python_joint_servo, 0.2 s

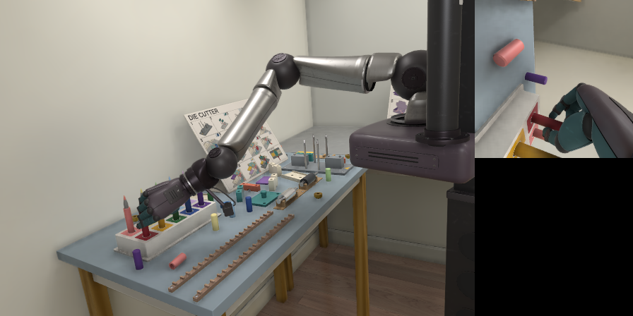R joints -17 83 57 89 5 -34 -137, 445 561 80, 78 33 -53, -38 92 1, 7, tips 16 31 124, 16 62 125, 7 45 63, -11 43 56, -22 42 51. Torso joints 735. Base. Camera -356 853 420, 78 -58 -25, -61 -78 -11
arm.servo_j([-0.291, 1.455, 1.002, 1.560, 0.089, -0.586, -2.396])
arm.gripper.move(0.007)
arm.move_thumb(0.016, 0.031, 0.124)
arm.move_index(0.016, 0.062, 0.125)
arm.move_middle(0.007, 0.045, 0.063)
arm.move_ring(-0.011, 0.043, 0.056)
arm.move_little(-0.022, 0.042, 0.051)
torso.move(0.735)
base.move(0.000, 0.000, 0.000)

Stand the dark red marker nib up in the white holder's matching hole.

arm.servo_j([-0.288, 1.440, 1.003, 1.597, 0.096, -0.613, -2.392])
arm.gripper.move(0.016)
arm.move_thumb(0.016, 0.025, 0.124)
arm.move_index(0.016, 0.068, 0.126)
arm.move_middle(0.007, 0.043, 0.066)
arm.move_ring(-0.010, 0.041, 0.059)
arm.move_little(-0.022, 0.041, 0.053)
